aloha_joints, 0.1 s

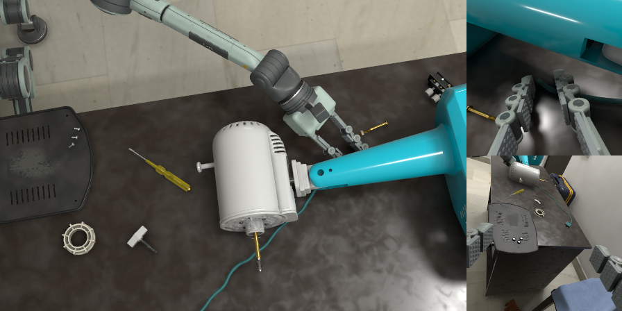R joints 52 41 2 132 -81 84 -5, 429 -100 963, 40 86 -31, 91 -35 21, 116. L joints 55 59 -11 24 -130 31 -12, 615 920 669, 65 59 -48, 67 -74 0, 27. Torso joints 118. Camera 1013 669 1976, -32 1 -95, 15 99 -4
[0.967, 1.038, -0.188, 0.425, -2.262, 0.544, -0.214, 0.23, 0.902, 0.717, 0.027, 2.306, -1.415, 1.465, -0.086, 1.00, 0.118]

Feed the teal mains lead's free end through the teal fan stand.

[0.981, 1.032, -0.189, 0.403, -2.257, 0.543, -0.233, 0.00, 0.905, 0.716, 0.023, 2.305, -1.417, 1.465, -0.085, 1.00, 0.118]
